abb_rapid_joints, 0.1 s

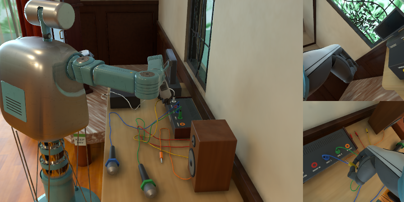R joints 107 89 -102 124 78 -87 156, 402 -417 177, 41 40 -82, -34 -77 -55, 0, tips 18 36 105, 19 56 107, 6 44 63. L joints 25 59 -34 126 -2 -38 62, 541 232 194, 64 -17 -74, -72 19 -67, 0, tips 21 -44 80, 17 -47 124, 6 -44 75. Torso joints 303. Base. Camera -721 -1157 862, 72 52 -46, 59 -81 1
T_ROB_R: MoveAbsJ [106.7,89.1,-101.7,123.5,78.0,-86.6,155.6], vmax, fine, tool0;
T_ROB_R: g_MoveTo 0.0;
T_ROB_R: Set_thumb [17.9,36.2,104.9];
T_ROB_R: Set_index [18.6,56.3,107.1];
T_ROB_R: Set_middle [6.4,44.4,63.3];
T_ROB_L: MoveAbsJ [25.2,58.9,-33.8,126.2,-2.2,-37.7,62.1], vmax, fine, tool0;
T_ROB_L: g_MoveTo 0.0;
T_ROB_L: Set_thumb [20.9,-44.0,80.5];
T_ROB_L: Set_index [17.5,-46.9,124.3];
T_ROB_L: Set_middle [5.8,-43.6,74.8];
Set_torso [303.4];
Set_base [0.0,0.0,0.0];

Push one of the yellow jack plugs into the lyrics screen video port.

T_ROB_R: MoveAbsJ [105.1,83.9,-101.1,122.7,78.1,-80.8,155.6], vmax, fine, tool0;
T_ROB_R: Set_thumb [20.5,53.9,94.1];
T_ROB_R: Set_index [22.8,39.2,96.0];
T_ROB_R: Set_middle [6.4,44.5,63.3];
T_ROB_L: MoveAbsJ [25.2,58.9,-33.8,126.2,-2.2,-37.6,62.2], vmax, fine, tool0;
T_ROB_L: Set_thumb [21.3,-43.8,80.0];
T_ROB_L: Set_index [17.2,-47.7,125.2];
T_ROB_L: Set_middle [5.8,-43.6,74.7];
